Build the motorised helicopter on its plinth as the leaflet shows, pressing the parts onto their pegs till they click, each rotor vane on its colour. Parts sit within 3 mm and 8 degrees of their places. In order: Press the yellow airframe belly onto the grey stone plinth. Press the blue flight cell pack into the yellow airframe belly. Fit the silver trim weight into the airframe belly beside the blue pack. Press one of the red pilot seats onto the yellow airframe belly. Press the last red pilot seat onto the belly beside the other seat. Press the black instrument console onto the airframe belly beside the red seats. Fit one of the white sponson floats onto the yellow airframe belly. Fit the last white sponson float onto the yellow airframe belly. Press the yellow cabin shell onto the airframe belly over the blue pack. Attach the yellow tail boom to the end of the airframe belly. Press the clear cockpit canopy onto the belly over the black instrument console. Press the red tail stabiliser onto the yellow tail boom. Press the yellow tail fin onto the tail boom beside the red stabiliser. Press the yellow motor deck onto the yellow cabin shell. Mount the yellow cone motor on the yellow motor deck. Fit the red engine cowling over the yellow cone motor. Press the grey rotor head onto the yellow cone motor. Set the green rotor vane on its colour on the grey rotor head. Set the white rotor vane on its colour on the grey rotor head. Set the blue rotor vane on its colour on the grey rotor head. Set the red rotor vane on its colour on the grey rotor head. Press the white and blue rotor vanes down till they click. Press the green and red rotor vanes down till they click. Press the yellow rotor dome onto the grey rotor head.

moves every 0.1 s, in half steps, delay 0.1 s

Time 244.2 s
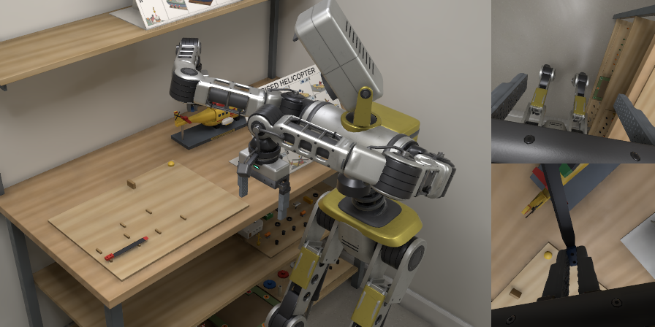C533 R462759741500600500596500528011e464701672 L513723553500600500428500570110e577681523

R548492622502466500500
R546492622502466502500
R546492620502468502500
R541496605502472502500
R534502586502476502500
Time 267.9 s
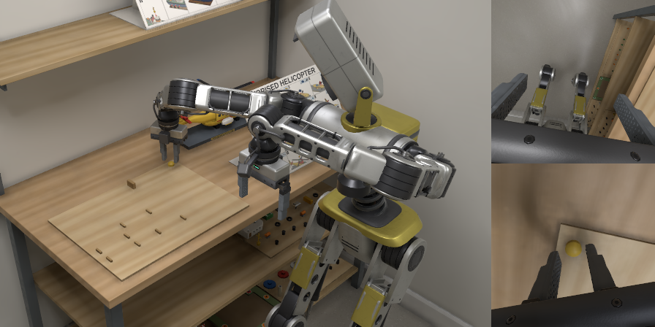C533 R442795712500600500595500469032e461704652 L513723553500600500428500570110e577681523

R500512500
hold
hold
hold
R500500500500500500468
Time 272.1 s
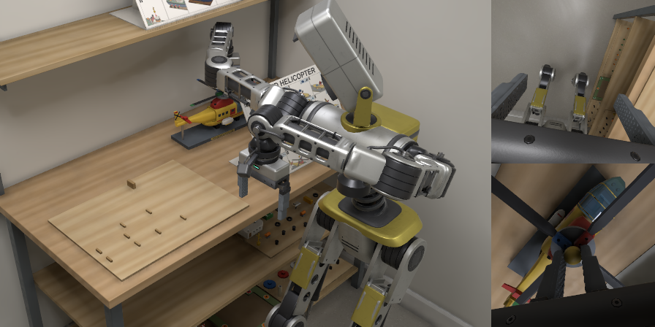C533 R484763781500600501599500513021e483712708 L513723553500600500428500570110e577681523

R500512500
R500512500
R500518500
R500522500
R500526500
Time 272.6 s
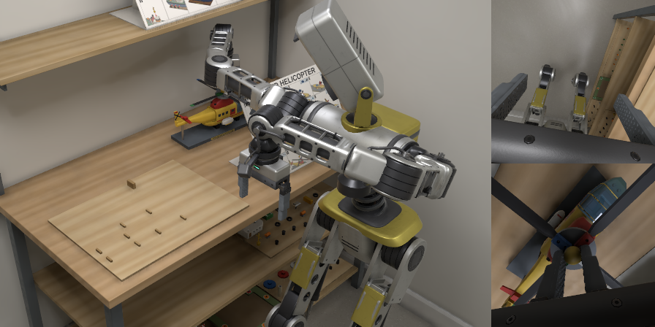C533 R484764781500600502599500513021e482711708 L513724553500600500428500570110e577681523

R500530500
R500536500
R498504502498500500500
hold
hold
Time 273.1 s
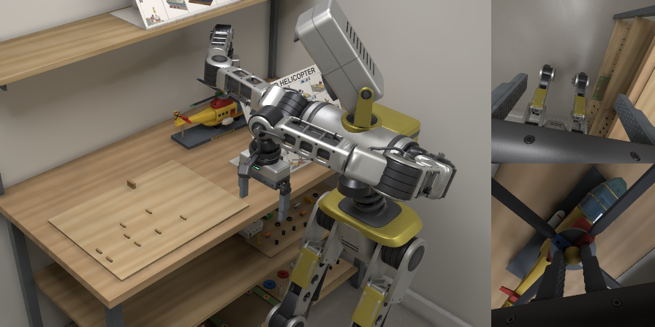C533 R484764781500600502599499513021e482711708 L513724553500600500429500570110e577681523

hold
hold
hold
R500502500
hold
hold
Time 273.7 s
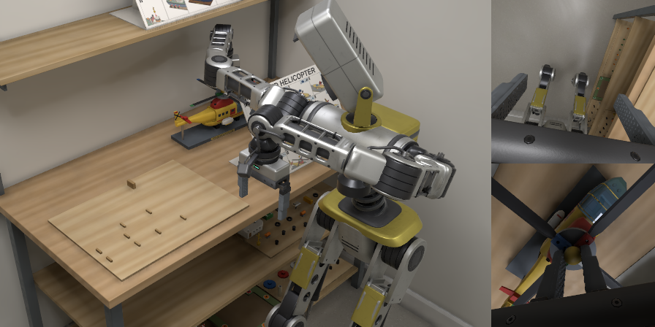C533 R484764781500600502599500514021e482711708 L513723553500600500428500570110e577681523

hold
R500500500
hold
hold
hold
R500500500500500500524
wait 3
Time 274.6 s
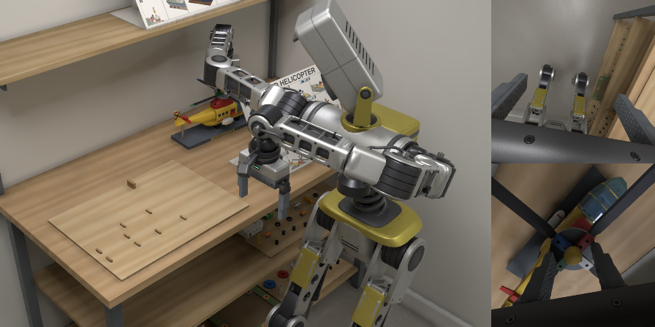C533 R484764781500600502599500514045e482711708 L513723553500600500428500570110e577681523

hold
R500490500498502500500
R500474500
R500470500
R500478500
R499482492
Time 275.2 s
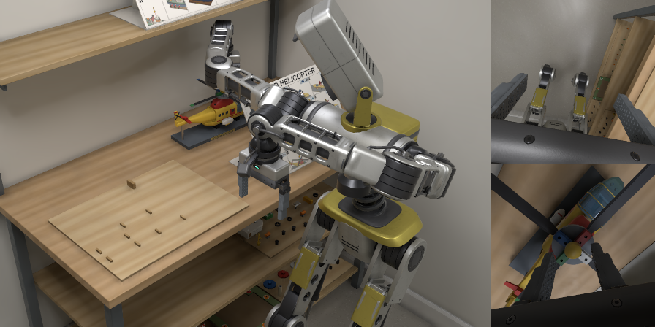C533 R484760781500600501599500513045e483712708 L513723553500600500428500570110e577681523

R498482478
R496486460
R493494444
R488502427
R486510413
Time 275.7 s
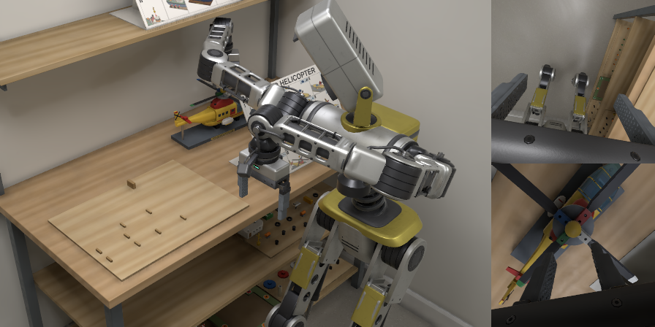C533 R483756774499600502599500513045e477702701 L513723553500600500428500570110e577681523

R487516407
R489516407
R488510417
R491504431
R494500448
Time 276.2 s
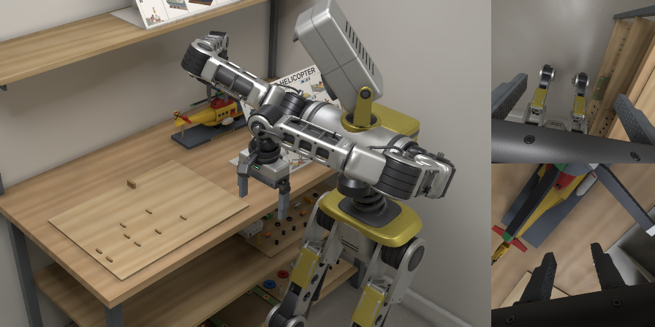C533 R479760750500600502599500513045e469690679 L513723553500600500428500570110e577681523

R496500462
R496500478
hold
hold
hold
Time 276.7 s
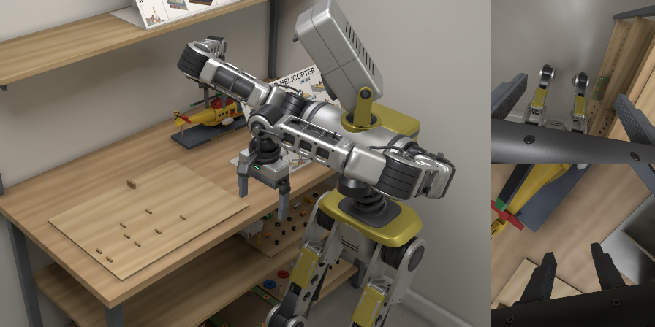C533 R478760741500600502599500513045e468687671 L513723553500600500428500570110e577681523

hold
hold
hold
hold
hold
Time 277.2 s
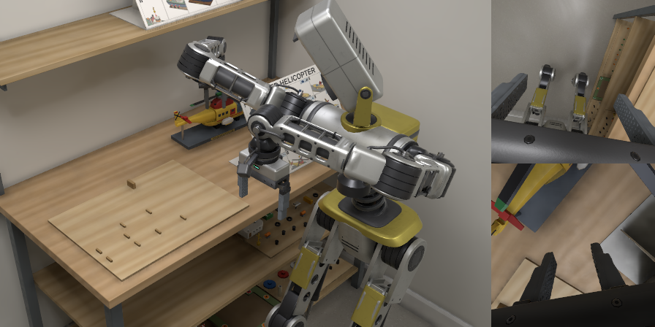C533 R478760741500600501599500513045e468687671 L513723553500600500428500570110e577681523

hold
hold
hold
hold
hold
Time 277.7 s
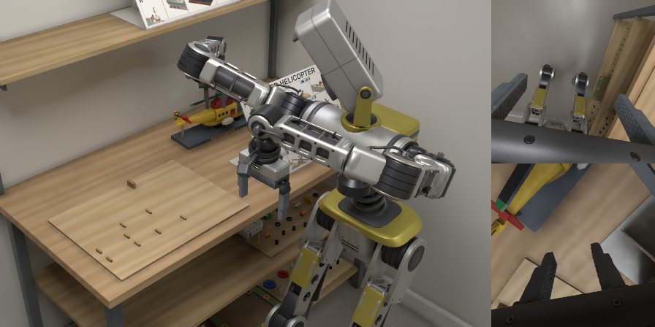C533 R478760741500600501599500513045e468687671 L513723553500600500428500570110e577681523

done
